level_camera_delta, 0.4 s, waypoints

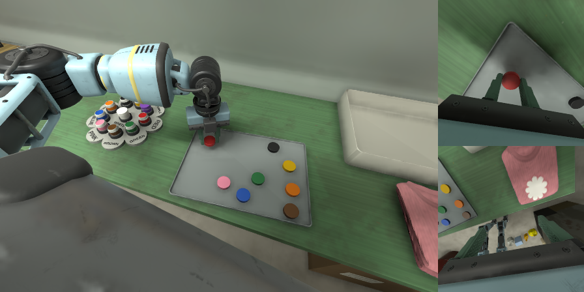R 395 233 55, 0 100 0, 91 0 -42, 110. L -30 420 359, 0 100 0, 98 0 19, 36. Base. Head 25 52. Camera 1316, 0 78 62, 100 0 0

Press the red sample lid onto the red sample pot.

R500500500 L364477563500500500494 B500500500
